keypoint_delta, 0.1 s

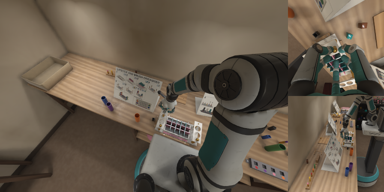R 174 729 365, 0 100 0, 97 0 -23, 32, tips 0 -24 146, 23 -7 146, 14 20 147, -14 20 147, -23 -7 146. Base. Camera 1676, 0 83 55, 100 0 0

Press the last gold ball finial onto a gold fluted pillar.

R535494516496499500505499499t500499500i501499500m500500500r500500500l500500500 B500500500
